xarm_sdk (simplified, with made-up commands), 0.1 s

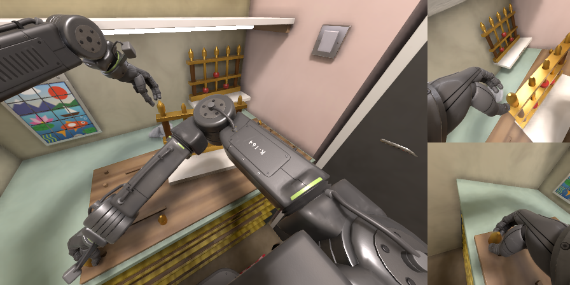R 336 206 29, -24 24 -94, 70 71 0, 22, tips 13 22 105, 20 57 105, 5 56 105, -8 33 56, -18 32 50. L 591 -68 291, -17 -26 -95, -87 50 2, 32, tips 13 -17 105, 19 -61 105, 5 -61 105, -8 -34 53, -18 -33 49. Base. Camera 129 -38 489, 66 -34 -67, -46 -89 0
right.set_servo_cartesian([336.2, 206.2, 29.3, 179.8, -20.1, 135.2])
right.set_gripper_position(228)
right.move_thumb(13.0, 22.0, 104.6)
right.move_index(19.7, 56.5, 105.2)
right.move_middle(5.4, 55.9, 104.9)
right.move_ring(-8.3, 33.4, 55.5)
right.move_little(-17.5, 32.5, 49.7)
left.set_servo_cartesian([591.1, -68.2, 290.6, 178.8, -18.2, -119.7])
left.set_gripper_position(334)
left.move_thumb(12.7, -16.8, 104.6)
left.move_index(19.4, -61.1, 105.0)
left.move_middle(4.8, -61.0, 104.6)
left.move_ring(-8.0, -34.0, 53.5)
left.move_little(-18.1, -33.2, 48.6)
base.move(0.0, 0.0, 0.0)

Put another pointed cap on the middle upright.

right.set_servo_cartesian([336.3, 206.2, 29.3, 179.8, -20.1, 135.2])
right.set_gripper_position(53)
right.move_thumb(13.0, 25.9, 104.4)
right.move_index(19.7, 52.5, 105.2)
right.move_middle(5.4, 51.9, 104.9)
right.move_ring(-8.4, 33.9, 56.3)
right.move_little(-18.1, 32.4, 49.8)
left.set_servo_cartesian([594.2, -64.1, 298.1, 178.8, -18.2, -119.7])
left.set_gripper_position(333)
left.move_thumb(12.5, -16.9, 104.7)
left.move_index(19.4, -60.4, 105.0)
left.move_middle(4.8, -61.2, 104.6)
left.move_ring(-8.0, -34.0, 55.6)
left.move_little(-17.9, -33.3, 49.6)
base.move(0.0, -0.1, 0.0)
